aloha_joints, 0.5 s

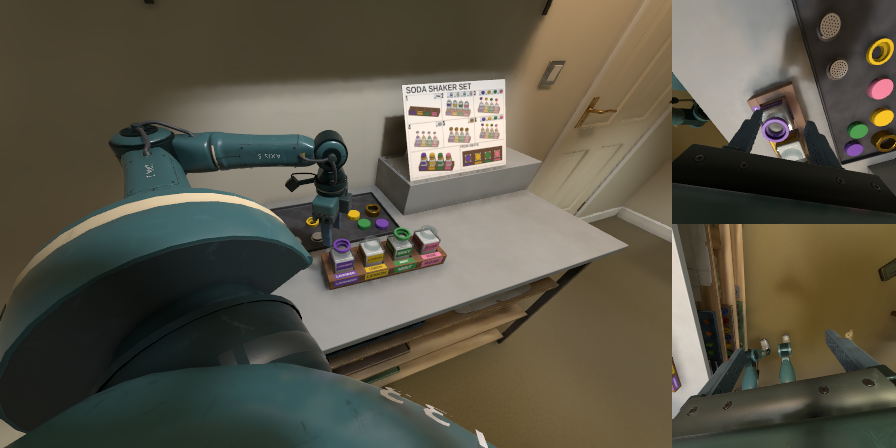R joints 113 39 -101 82 -73 97 -137, 516 -220 280, 0 0 -100, 0 -100 0, 110. L joints 70 95 -72 124 -89 87 -26, 318 409 138, 0 -1 -100, 82 57 0, 58. Torso joints 375. Base. Head 54 40. Camera 80 68 513, 45 62 -64, 81 -59 0
[1.221, 1.654, -1.252, 2.156, -1.555, 1.522, -0.454, 0.53, 1.979, 0.676, -1.757, 1.434, -1.268, 1.686, -2.395, 1.00, 0.375, 0.000, 0.000, 0.000, 0.937, 0.697]

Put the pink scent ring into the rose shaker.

[1.191, 1.874, -1.393, 1.958, -1.518, 1.351, -0.836, 0.53, 1.978, 0.675, -1.757, 1.433, -1.268, 1.686, -2.396, 1.00, 0.375, 0.000, 0.000, 0.000, 0.934, 0.697]
